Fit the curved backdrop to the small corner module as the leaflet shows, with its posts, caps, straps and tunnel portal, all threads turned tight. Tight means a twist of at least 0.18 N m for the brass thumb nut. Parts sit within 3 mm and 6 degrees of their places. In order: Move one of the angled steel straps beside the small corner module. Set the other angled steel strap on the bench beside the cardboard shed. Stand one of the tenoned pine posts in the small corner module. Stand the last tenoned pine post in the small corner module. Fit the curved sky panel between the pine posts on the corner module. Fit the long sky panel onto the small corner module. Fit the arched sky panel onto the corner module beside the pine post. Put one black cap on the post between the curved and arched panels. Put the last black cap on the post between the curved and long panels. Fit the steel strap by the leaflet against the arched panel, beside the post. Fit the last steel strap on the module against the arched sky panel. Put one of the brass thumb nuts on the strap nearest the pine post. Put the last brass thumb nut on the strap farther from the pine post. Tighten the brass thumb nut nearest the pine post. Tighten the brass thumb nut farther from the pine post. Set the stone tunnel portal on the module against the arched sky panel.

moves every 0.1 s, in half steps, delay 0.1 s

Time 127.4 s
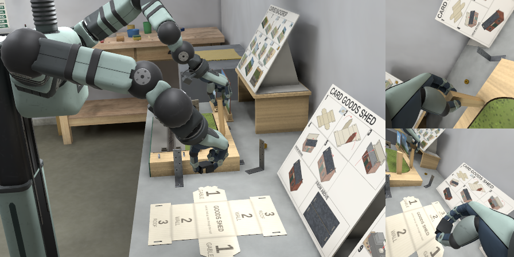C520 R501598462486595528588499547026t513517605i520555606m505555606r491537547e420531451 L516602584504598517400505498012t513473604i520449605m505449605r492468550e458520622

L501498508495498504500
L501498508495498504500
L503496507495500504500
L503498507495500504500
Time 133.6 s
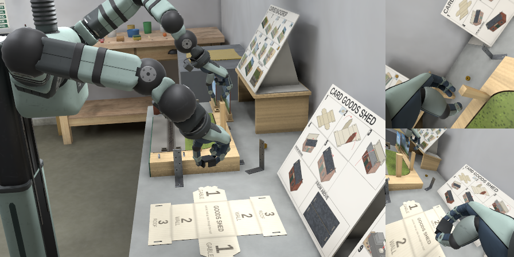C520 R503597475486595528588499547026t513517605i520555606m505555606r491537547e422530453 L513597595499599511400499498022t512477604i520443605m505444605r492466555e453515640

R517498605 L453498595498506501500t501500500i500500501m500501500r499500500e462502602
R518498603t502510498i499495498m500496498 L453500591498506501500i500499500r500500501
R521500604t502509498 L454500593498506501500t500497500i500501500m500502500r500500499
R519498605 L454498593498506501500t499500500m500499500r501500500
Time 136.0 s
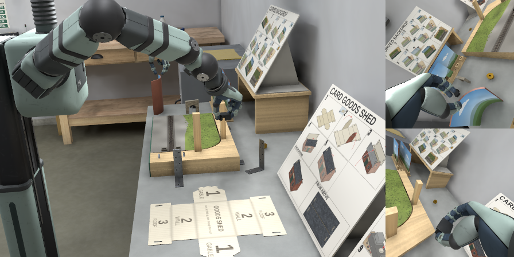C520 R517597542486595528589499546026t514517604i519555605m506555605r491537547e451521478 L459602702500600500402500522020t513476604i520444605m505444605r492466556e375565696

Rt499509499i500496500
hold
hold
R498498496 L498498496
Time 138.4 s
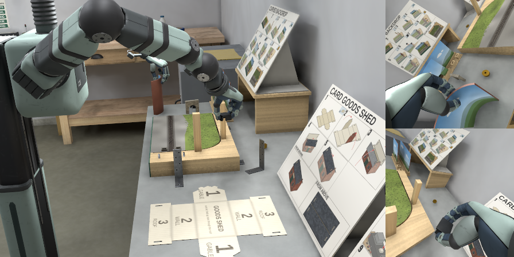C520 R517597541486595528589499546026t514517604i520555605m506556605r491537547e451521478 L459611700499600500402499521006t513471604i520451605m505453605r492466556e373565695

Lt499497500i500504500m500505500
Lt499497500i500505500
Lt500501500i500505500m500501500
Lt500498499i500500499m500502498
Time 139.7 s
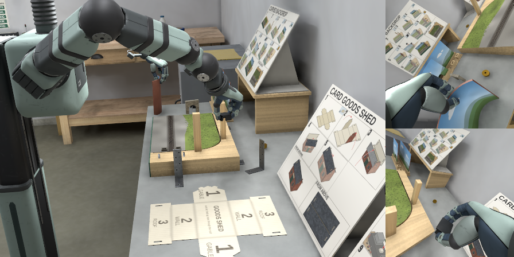C520 R517597541486595528589499546026t514517604i520555605m506556605r491537547e451521478 L459611700499600500402499522000t513468604i519456605m506457605r492466551e373565695

hold
Lr500501499
Lr500501499
hold
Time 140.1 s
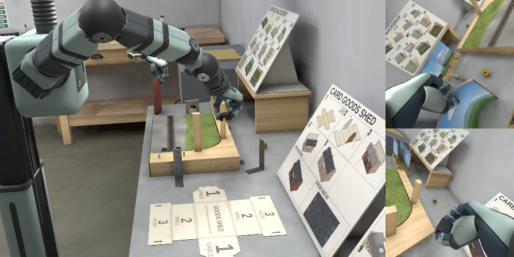C520 R517597541486595528589499546026t514517604i520555605m506556605r491537547e451521478 L459611700499600500402499522000t513468604i519456605m505458605r492468550e373565695

hold
hold
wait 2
L497486499
L497478499
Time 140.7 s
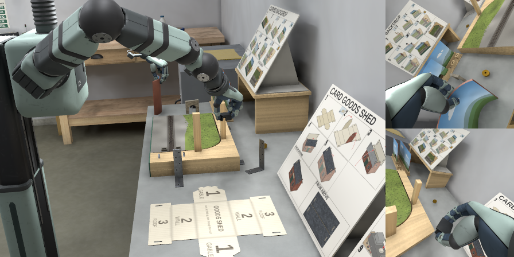C520 R517597541486595528589499546026t514517604i520555605m506556605r491537547e451521478 L459611700499600500402499522000t513468604i519456605m505458605r492469550e373565695

L498480496
L498486496
L499490498
hold
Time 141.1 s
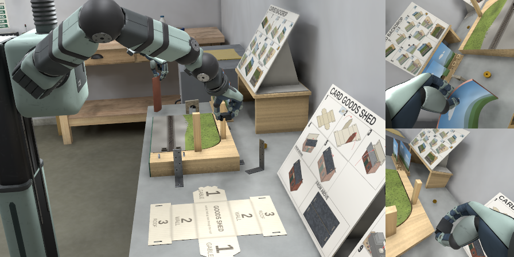C520 R517597541486595528589499546026t514517604i520555605m506556605r491537547e451521478 L459608700499600500402499521000t513468604i519456605m505458605r492469550e374564695

hold
hold
L497496497
hold
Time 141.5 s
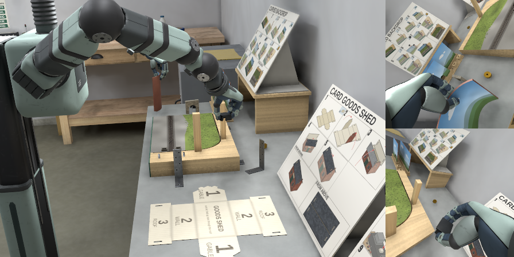C520 R517597541486595528589499546026t514517604i520555605m506556605r491537547e451521478 L459607701499600500402499522000t513468604i519456605m505458605r492469550e374564695

hold
hold
L497472499500502500500e505486502
L498446494502504499500e509472505
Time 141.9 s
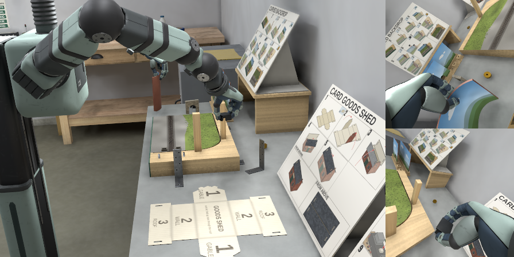C520 R517597541486595528589499546026t514517604i520555605m506556605r491537547e451521478 L459607701499600500402499522000t513468604i519456605m505458605r492469550e374563696

L504430479502508499500e516464507
L511426459501514497500e521464509
L519454431499516498500e525478507
L529484408499516498500e528488504
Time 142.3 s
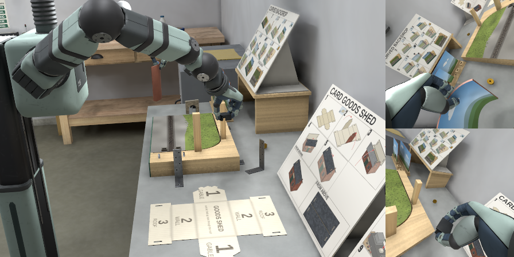C520 R517597541486595528589499546026t514517604i520555605m506556605r491537547e451521478 L461592695501600501404500529000t513468604i519456605m505458605r492469550e378557697

L532496400501514497500
L532498400501514497500
L534498398499514498500
L534500398499514498500
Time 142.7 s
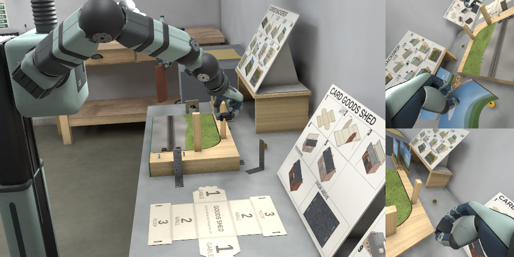C520 R517597541486595528589499546026t514517604i520555605m506556605r491537547e451521478 L469592673502600501408501540000t513468604i519456605m505458605r492469550e387555698

L532500398501514497500
L532500398501514497500
L532500398499514498500
L532498398499514498500
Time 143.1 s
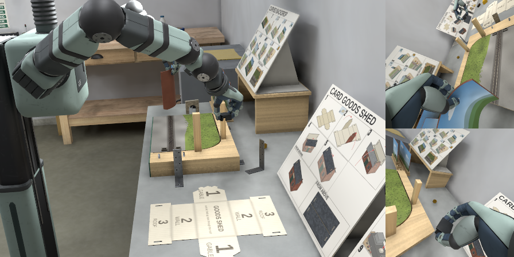C520 R517597541486595528589499546026t514517604i520555605m506556605r491537547e451521478 L477592651503600501413502549000t513468604i519456605m505458605r492469550e403552698

L532498398499514498500
L532500398499514498500
L532500400500514496500
L532500400500514496500e594492455
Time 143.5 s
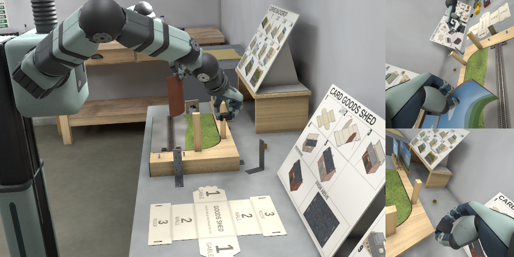C520 R517597541486595528589499546026t514517604i520555605m506556605r491537547e451521478 L485592629504600500419503559000t513468604i519456605m505458605r492469550e423548692

L532498398499514498500
L532500398499514498500
L531500401498514496500
L531500401498514496500e573496431
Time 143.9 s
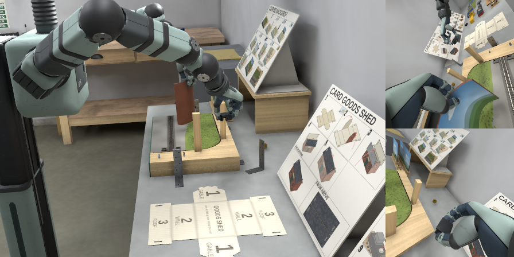C520 R517597541486595528589499546026t514517604i520555605m506556605r491537547e451521478 L493593606506600500426505567000t513468604i519456605m505458605r492469550e442546679

L531500401501514497500e572498423
L531498403499512498500e561496423
L530500404499512498500e554500421
L527502413498512496500
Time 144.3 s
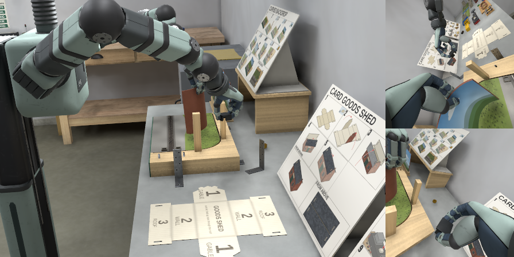C520 R517597541486595528589499546026t514517604i520555605m506556605r491537547e451521478 L501593584507600499433506574000t513468604i519456605m505458605r492469550e456545662

L521510440498508496500
L513516469499504498500
L507514486
L502508495
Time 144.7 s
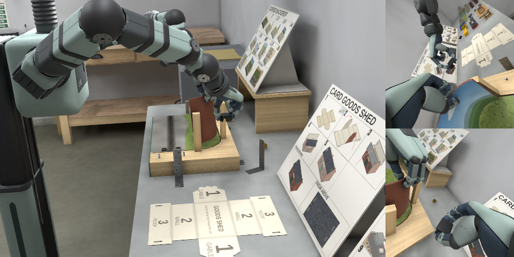C520 R517597540486595528589499546026t514517604i520555605m506556605r491537547e451521478 L506596572509600498437507578000t513468604i519456605m505458605r492469550e461546654

L499504498
L499502498
hold
hold
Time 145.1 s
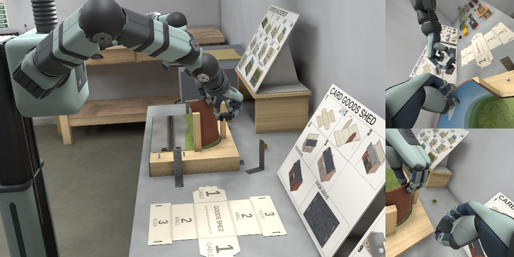C520 R517597541486595528589499546026t514517604i520555605m506556605r491537547e451521478 L506597571509600498437507578000t513468604i519456605m505458605r492469550e461547654

hold
hold
hold
hold
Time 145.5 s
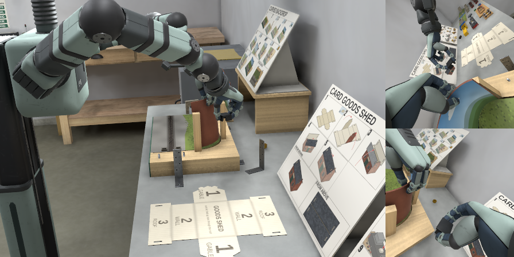C520 R517597541486595528589499546026t514517604i520555605m506556605r491537547e451521478 L506597571509600498437507578000t513468604i519456605m505458605r492469550e461547654

hold
hold
L497498503
L496498506
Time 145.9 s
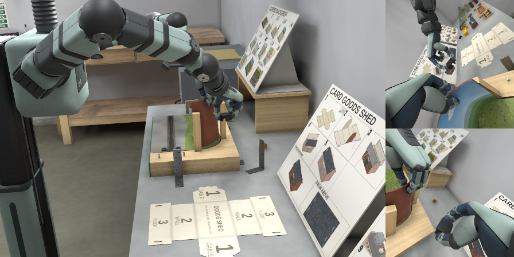C520 R517597540486595528589499546026t514517604i520555605m506556605r491537547e451521478 L506597571509600498437507578000t513468604i519456605m505458605r492469550e461547654

hold
hold
hold
L500500500
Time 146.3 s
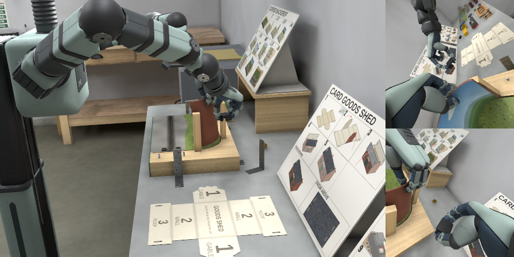C520 R517597541486595528589499546026t514517604i520555605m506556605r491537547e451521478 L506597572509600498437507578000t513468604i519456605m505458605r492469550e461547654

L500502500499502498500
L499504498498502496500
hold
L498500501
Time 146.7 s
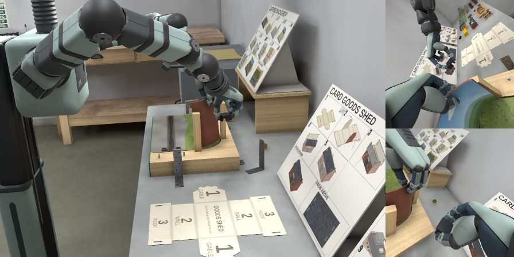C520 R517597541486595528589499546026t514517604i520555605m506556605r491537547e451521478 L507598572510599497438509578000t513468604i519456605m505458605r492469550e461547654

L498500501499500498500
hold
hold
hold
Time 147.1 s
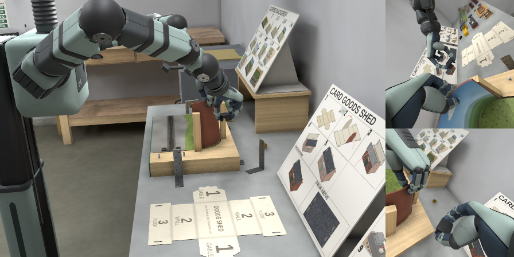C520 R517597541486595528589499546026t514517604i520555605m506556605r491537547e451521478 L507598572511599497438509578000t513468604i519456605m505458605r492469550e461548655

hold
hold
hold
L497500499
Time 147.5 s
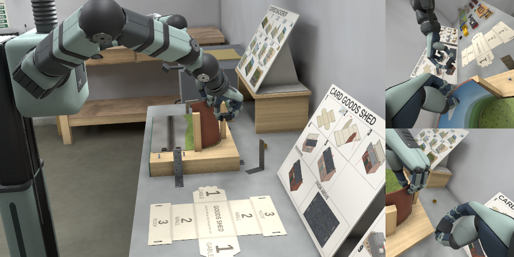C520 R517597541486595528589499546026t514517604i520555605m506556605r491537547e451521478 L507598572511599497438509578000t513468604i519456605m505458605r492469550e461548655

L497502499
L498504501
L498502501
L496502502
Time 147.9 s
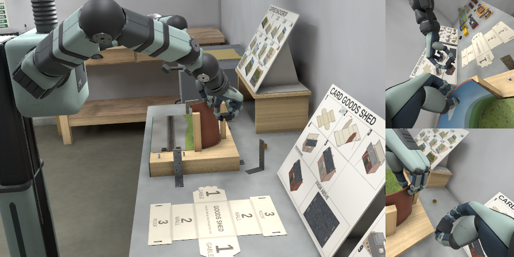C520 R517597540486595528589499546026t514517604i520555605m506556605r491537547e451521478 L507599571511599497438509578000t513468604i519456605m505458605r492469550e461548654

hold
hold
hold
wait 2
L494496502499498498500
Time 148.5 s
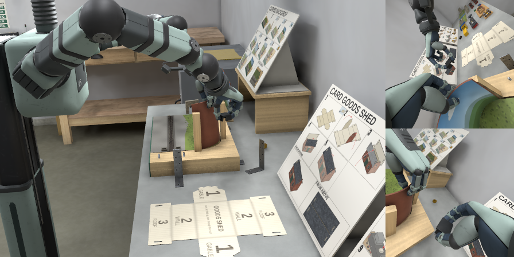C520 R517597541486595528589499546026t514517604i520555605m506556605r491537547e451521478 L507599571511599497438509578000t513468604i519456605m505458605r492469550e461548654

L493492505498498496500
L496492502498500496500
hold
L499496498
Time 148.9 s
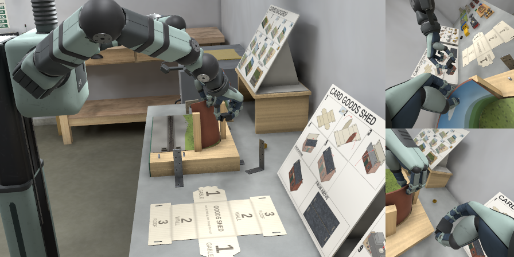C520 R517597541486595528589499546026t514517604i520555605m506556605r491537547e451521478 L506598571513599496438511578000t513468604i519456605m505458605r492469550e461548655

hold
hold
L498498501
hold
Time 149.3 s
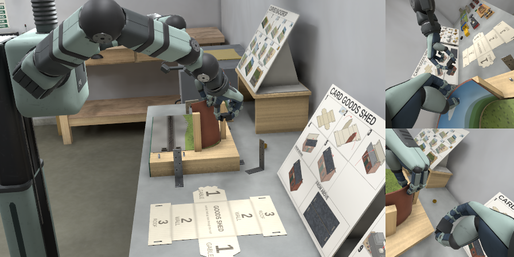C520 R517597540486595528589499546026t514517604i520555605m506556605r491537547e451521478 L507598571513599496438511578000t513468604i519456605m505458605r492469550e461548655

hold
hold
L498500501
hold
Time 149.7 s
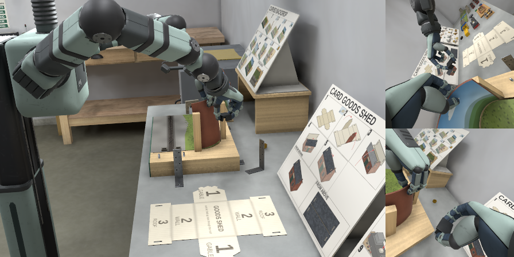C520 R517597541486595528589499546026t514517604i520555605m506556605r491537547e451521478 L507598571513599496438511578000t513468604i519456605m505458605r492469550e461548655

L498502501501500502500
L498504501
L498504501
L499502503
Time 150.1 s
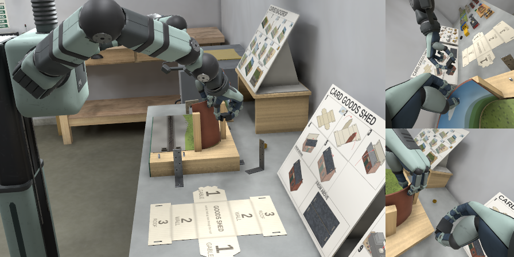C520 R517597540486595528589499546026t514517604i520555605m506556605r491537547e451521478 L507599571512599496438510578000t513468604i519456605m505458605r492469550e461548655

L499502503
hold
L496500502
hold
hold
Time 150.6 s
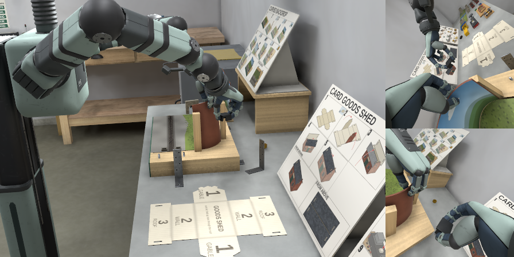C520 R517597541486595528589499546026t514517604i520555605m506556605r491537547e451521478 L507599571512599496438510578000t513468604i519456605m505458605r492469550e461548655

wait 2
L496504500
L496508500503500501500
L496510500
L498510501500500500500
L498510501
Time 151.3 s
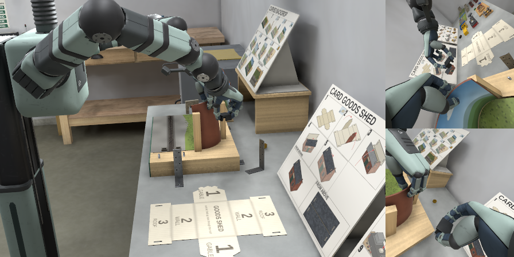C520 R517597541486595528589499546026t514517604i520555605m506556605r491537547e451521478 L507601571512599497438509578000t513468604i519456605m505458605r492469550e461549654

hold
hold
hold
hold
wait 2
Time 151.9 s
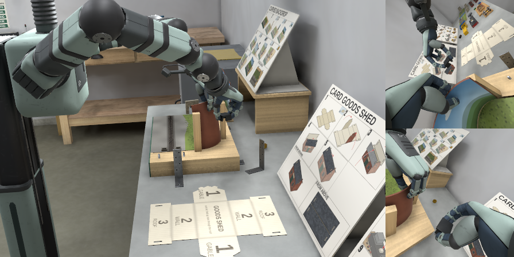C520 R517597541486595528589499546026t514517604i520555605m506556605r491537547e451521478 L507601571512599497438510578000t513468604i519456605m505458605r492469550e461549654

L494496502501500502500
L495492504
L496492502
L498494501
L499496498500500500500
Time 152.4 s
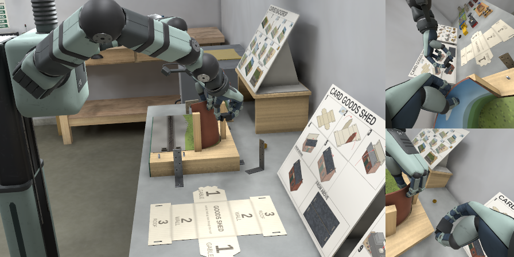C520 R517597540486595528589499546026t514517604i520555605m506556605r491537547e451521478 L506601571511599497438509578000t513468604i519456605m505458605r492469550e461548654

hold
L498500501
hold
hold
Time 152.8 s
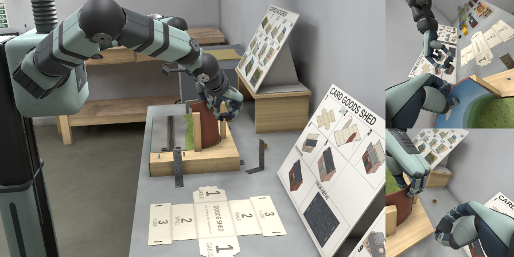C520 R517597540486595528589499546026t514517604i520555605m506556605r491537547e451521478 L507601571511599498438509578000t513468604i519456605m505458605r492469550e461548654

hold
hold
hold
L498498501499502498500
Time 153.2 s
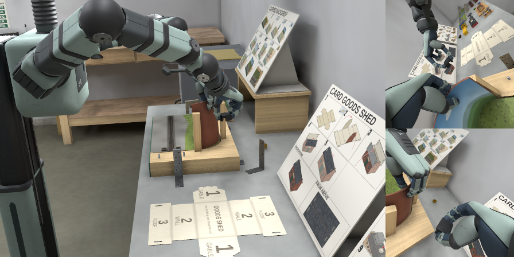C520 R517597541486595528589499546026t514517604i520555605m506556605r491537547e451521478 L507601571511599498438509578000t513468604i519456605m505458605r492469550e461548654

Le502510499
hold
L497502503499500498500
hold
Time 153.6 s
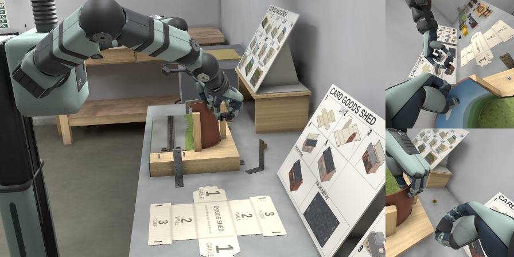C520 R517597541486595528589499546026t514517604i520555605m506556605r491537547e451521478 L507601571512599497438509578000t513468604i519456605m505458605r492469550e461550655

L496502502
hold
L498500501
hold
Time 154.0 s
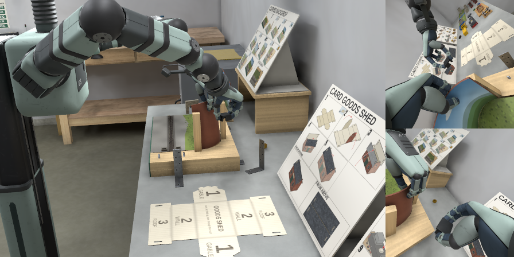C520 R517597541486595528589499546026t514517604i520555605m506556605r491537547e451521478 L507601571512599497438510578000t513468604i519456605m505458605r492469550e461550655

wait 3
L498502501
Rt500510498i499496499 L497504499501500502500
L497506499
L498510501
L497510503
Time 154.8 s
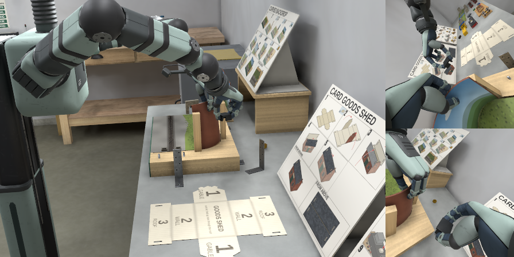C520 R517597541486595528589499546026t513517604i520556605m506556605r491537547e451521478 L507602571512599497438509578000t513468604i519456605m505458605r492469550e461550654

L497508503
L496508502
hold
hold
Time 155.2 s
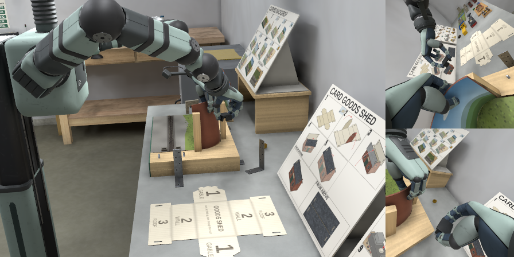C520 R517597541486595528589499546026t513517604i520556605m506556605r491537547e451521478 L507603571511599497438509578000t513468604i519456605m505458605r492469550e461551654

L498504501
hold
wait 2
L495496504
L493490505
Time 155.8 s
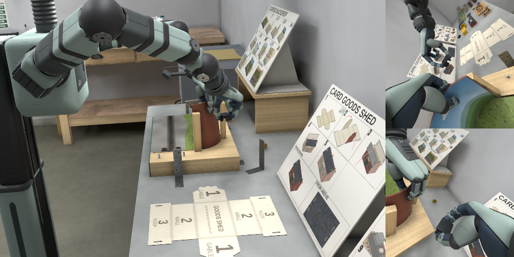C520 R517597541486595528589499546026t513517604i520556605m506556605r491537547e451521478 L507603571511599497438509578000t513468604i519456605m505458605r492469550e461550654

hold
L498496501
L500498500
L500498500502500499500
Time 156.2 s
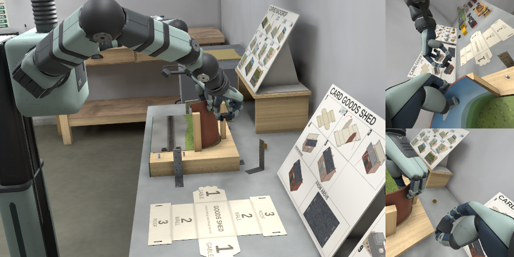C520 R517597541486595528589499546026t513517604i520556605m506556605r491537547e451521478 L507602571511599497438509578000t513468604i519456605m505458605r492469550e461550654

L498498501
hold
hold
hold
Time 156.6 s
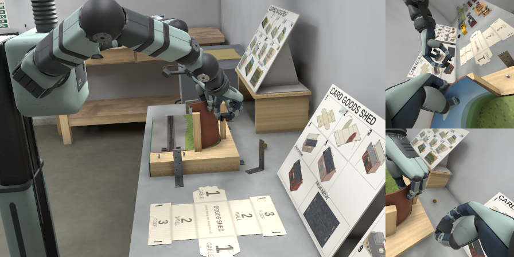C520 R517597540486595528589499546026t513517604i520556605m506556605r491537547e451521478 L507602571511599498438509578000t513468604i519456605m505458605r492469550e461550654

hold
L500500500
hold
L497502499
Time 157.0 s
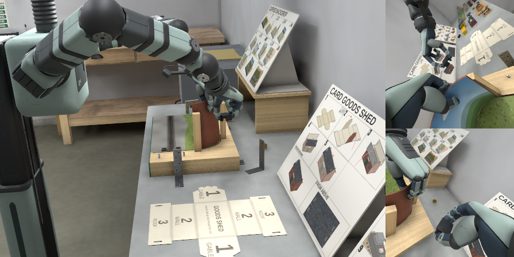C520 R517597541486595528589499546026t513517604i520556605m506556605r491537547e451521478 L507602571511599498438509578000t513468604i519456605m505458605r492469550e461550654

L497502499
L498502501
hold
hold
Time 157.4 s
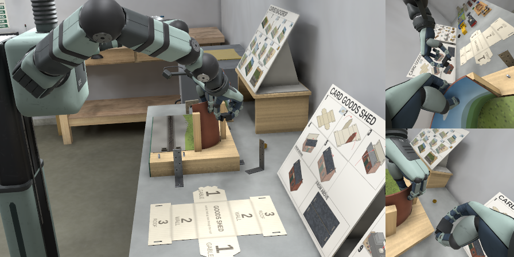C520 R517597541486595528589499546026t513517604i520556605m506556605r491537547e451521478 L507603571512599498438509578000t513468604i519456605m505458605r492469550e462550654

L496500502
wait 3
L494494502501500497500
L493490505
L495490504501498497500
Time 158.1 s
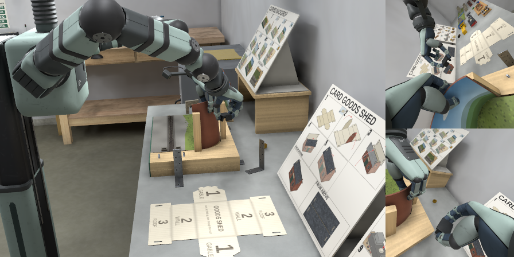C520 R517597541486595528589499546026t513517604i520556605m506556605r491537547e451521478 L507602571512599499439509578000t513468604i519456605m505458605r492469550e461549654

L498494501
L499498498499500498500
hold
hold
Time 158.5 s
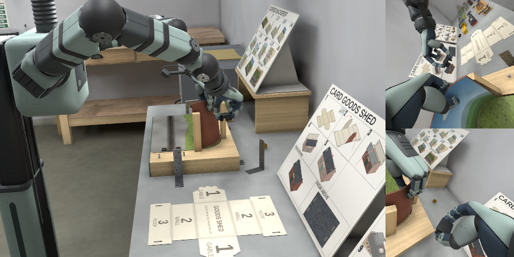C520 R517597540486595528589499546026t513517604i520556605m506556605r491537547e451521478 L507602571514599499438510578000t513468604i519456605m505458605r492469550e461549654

hold
hold
hold
hold
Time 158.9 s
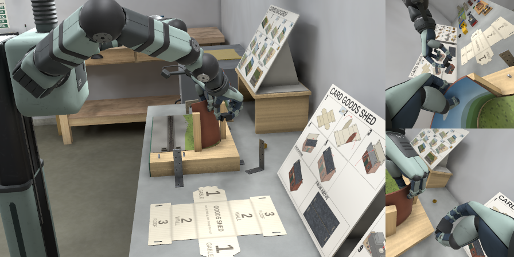C520 R517597541486595528589499546026t513517604i520556605m506556605r491537547e451521478 L507602571514599499438510578000t513468604i519456605m505458605r492469550e461549654

hold
L498500501501502502500
hold
L500500500501500502500
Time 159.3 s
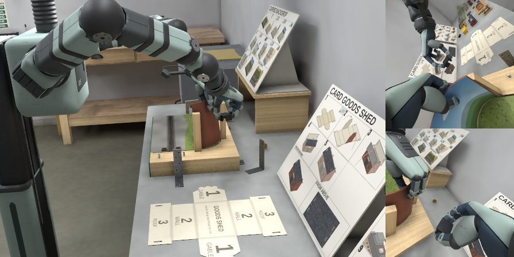C520 R517597541486595528589499546026t513517604i520556605m506556605r491537547e451521478 L507602571513599499439509579000t513468604i519456605m505458605r492469550e461549654

Rt502509498i500496499m499496499 L499502503
L498504501
hold
L496502502
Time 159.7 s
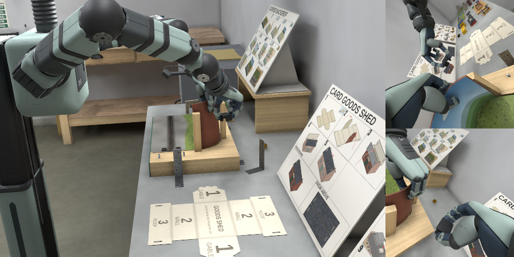C520 R517597541486595528589499546026t514518604i520556605m505556605r491537547e451521478 L507603571512599499438508578000t513468604i519456605m505458605r492469550e462549653

hold
hold
Rt499509499
hold
hold
